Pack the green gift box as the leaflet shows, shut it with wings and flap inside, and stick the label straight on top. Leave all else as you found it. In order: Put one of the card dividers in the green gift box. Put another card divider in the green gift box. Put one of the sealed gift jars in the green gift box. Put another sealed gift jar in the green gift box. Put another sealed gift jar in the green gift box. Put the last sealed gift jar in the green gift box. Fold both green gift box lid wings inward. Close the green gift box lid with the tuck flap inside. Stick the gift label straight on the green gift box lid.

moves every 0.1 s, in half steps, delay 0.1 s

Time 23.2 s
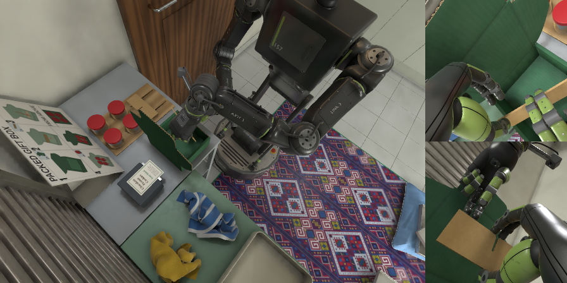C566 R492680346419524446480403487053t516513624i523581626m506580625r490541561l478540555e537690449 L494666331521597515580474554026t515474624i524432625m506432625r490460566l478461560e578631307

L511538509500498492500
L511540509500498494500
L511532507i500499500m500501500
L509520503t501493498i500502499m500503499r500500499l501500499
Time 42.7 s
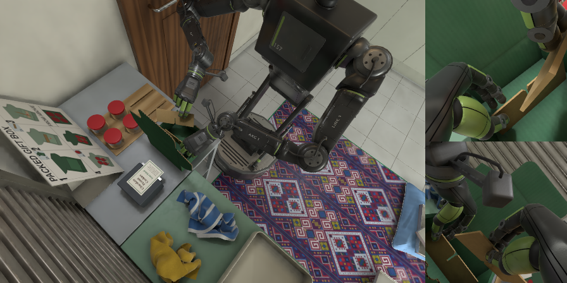C566 R491678354469585457486452414000t515541624i523555625m507554626r490543556l478542551e495654468 L495703330475597506579517558013t515467625i524439626m506439626r490459566l478461560e598654302

R500504487516468505500
R503508489513468509500
R505510488513466509500
R507510487513466509500
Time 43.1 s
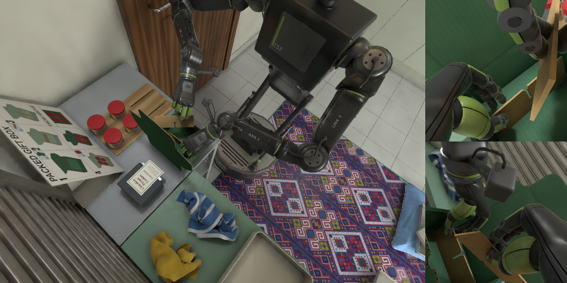C566 R490680352475589461511463408000t515541624i523555625m507554626r490543556l478542551e488643465 L495703330475597506579517558013t515467625i524439626m506439626r490459566l478461560e598654302

R507510487511466509500
R509512489511464509500
R509512489513464509500
R509510487513466509500
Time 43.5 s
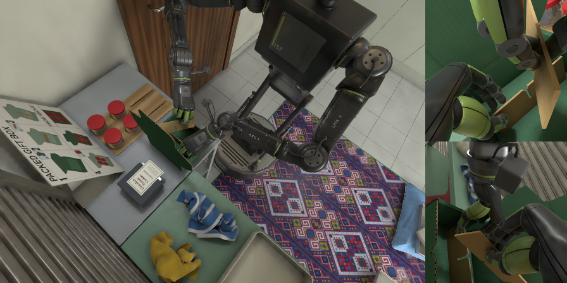C566 R491682350479590463537472411000t515541624i523555625m507554626r490543556l478542551e483635460 L495703330475597506579517558013t515467625i524439626m506439626r490459566l478461560e598654302

R509510487512466511500t500514495
R509510489512466511500
R509510489513464509500
R509510489513464509500
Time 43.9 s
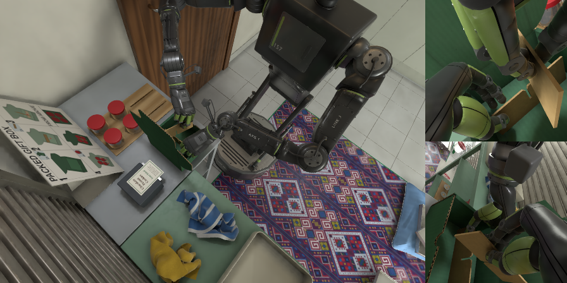C566 R491684348481592466561484422000t515541624i523555625m507554626r490543556l478542551e480630453 L495703330475597506579517558013t515467625i524439626m506439626r490459566l478461560e598654302

R509508489511466509500
R508508491509472510500
R506506494508480506500
R505502496505490503500
